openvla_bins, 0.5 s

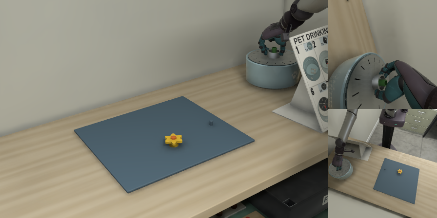R 417 -219 1527, 30 60 74, -83 -22 51, 41, tips 15 18 124, 24 74 126, 6 75 125, -10 43 56, -22 42 51. Base. Camera 636, -5 -89 -45

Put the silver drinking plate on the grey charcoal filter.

129 132 130 128 128 128 71 127 117 132 129 134 129 128 133 131 128 128 128 128 128 128 128 128 128
